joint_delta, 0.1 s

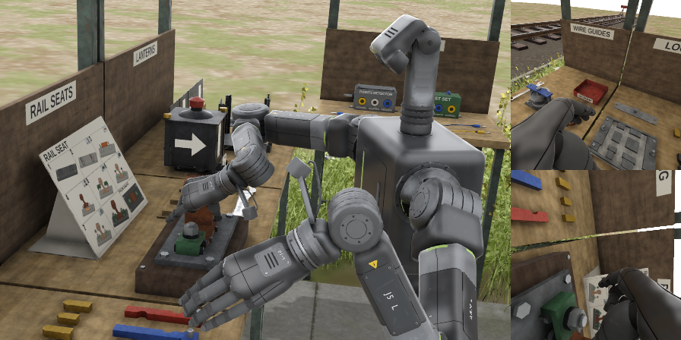R joints 86 44 -93 131 35 -111 58, 420 -232 171, 8 -62 -78, 99 13 0, 72, tips 15 -12 123, 15 105 124, 6 44 78, -10 40 66, -22 39 59. L joints 22 53 30 119 68 -97 57, 418 404 319, 32 -56 -77, -87 -50 0, 96, tips 15 12 123, 21 -106 124, 4 -106 125, -13 -107 122, -28 -104 102. Torso joints 295. Base. Camera 521 1282 794, -15 -94 -31, -99 13 6

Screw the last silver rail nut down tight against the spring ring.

R500500500500500500500501t500500500i500500500m500500496r500500500l500500500 B500500500
